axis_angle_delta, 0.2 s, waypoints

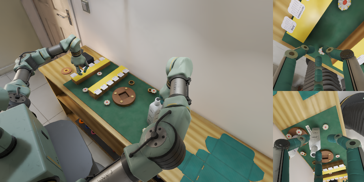R 592 -118 314, 0 1 -100, -77 64 1, 48, tips 0 -32 146, 27 16 146, -28 16 146. L 416 530 143, 0 1 -100, 98 -18 0, 21, tips 0 18 147, 16 -9 146, -16 -9 146. Base. Camera 213 -357 898, 42 51 -75, 80 -59 4

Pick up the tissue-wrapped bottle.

right position: 0.2 0.4 -0.1; rotation: -0.87 0.47 0.17 0.2; gripper: 4.8; thumb: 0.0 0.0 0.0; index: 0.0 0.0 0.0; middle: 0.0 0.0 0.0
left position: 0.1 0.3 -0.3; rotation: -0.85 0.52 0.05 0.2; gripper: 2.1; thumb: 0.0 0.0 0.0; index: 0.0 -0.1 0.0; middle: 0.0 -0.1 0.0
base: 1.1 3.5 -1.6
